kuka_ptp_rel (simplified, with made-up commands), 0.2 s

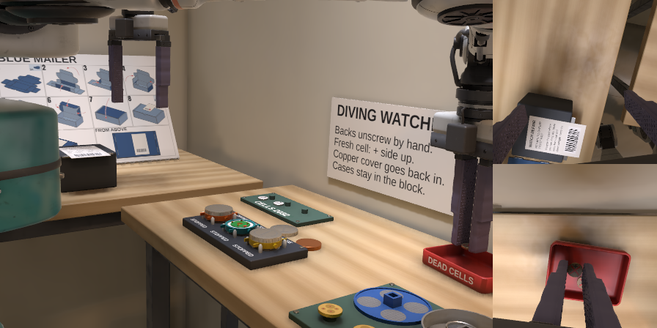R joints 93 57 -104 72 -86 79 -138, 531 -436 42, 2 -1 -100, -46 -89 0, 20. L joints 101 40 -91 82 98 -98 43, 526 234 180, 0 0 -100, 0 -100 0, 128. Torso joints 343. Base. Camera -191 -619 277, 77 61 -20, 62 -78 3

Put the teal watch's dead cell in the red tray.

R: PTP_REL {A1 -1.23, A2 -0.25, A3 -0.13, A4 -0.39, A5 -0.20, A6 -1.28, A7 -0.09}
R: GRIP(18.3)
